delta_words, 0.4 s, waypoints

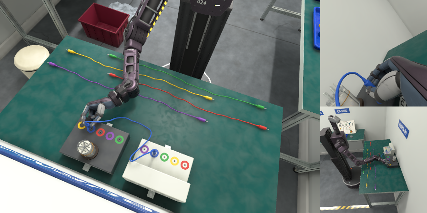R -214 625 233, -23 11 -97, -97 -1 23, 7, tips 13 30 103, 20 50 105, 5 50 104, -9 36 47, -18 35 43. Base. Camera 713, 5 90 44, 100 -6 0

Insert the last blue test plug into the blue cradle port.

R down 9 tipaway 0 close 7t502518492i499491497m500489495r500499500l501499501 B500500500
